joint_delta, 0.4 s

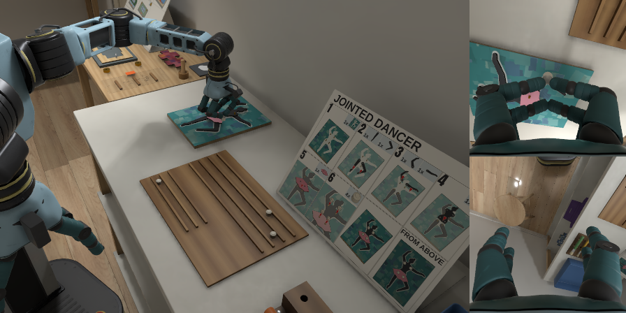R joints 122 10 -112 52 -56 98 128, 562 -91 300, 0 0 -100, 0 100 0, 112, tips 19 -66 131, 19 66 131, -19 66 131, -19 -66 131. L joints 104 114 -105 99 -95 88 -114, 276 600 68, 1 -1 -100, -16 -99 1, 4, tips 19 10 108, 19 -11 108, -19 -6 108, -19 7 108. Torso joints 643. Base. Camera 918 -184 711, -47 63 -62, 80 61 2

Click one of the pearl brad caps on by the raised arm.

R500498500496500503498500 L491493512256508487280496t500499499i500503498m500502498r500497498 T498 B500500500
